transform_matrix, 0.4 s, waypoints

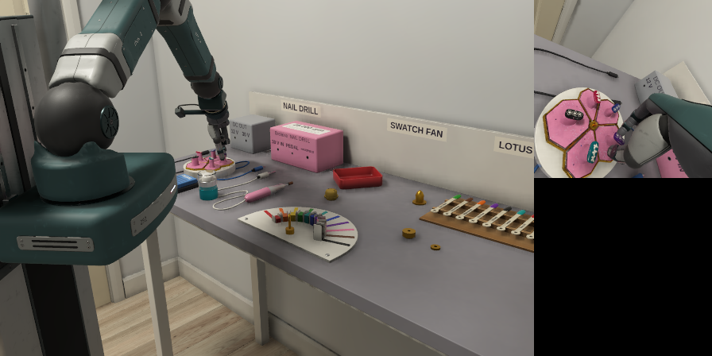R 105 660 851, 12 -6 -99, -8 99 -7, 8, tips 15 30 124, 15 64 125, 7 43 71. Base. Camera 458 -699 1273, -16 93 -34, 99 15 -5
matrix: -0.990 -0.082 0.117 0.105 -0.089 0.994 -0.058 0.660 -0.111 -0.068 -0.991 0.851; gripper: 0.008; thumb: 0.015 0.030 0.124; index: 0.015 0.064 0.125; middle: 0.007 0.043 0.071
base: 0.000 0.000 0.000

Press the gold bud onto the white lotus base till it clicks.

matrix: -0.993 -0.047 0.107 0.115 -0.053 0.997 -0.052 0.655 -0.104 -0.057 -0.993 0.880; gripper: 0.010; thumb: 0.015 0.029 0.124; index: 0.015 0.063 0.126; middle: 0.006 0.043 0.074
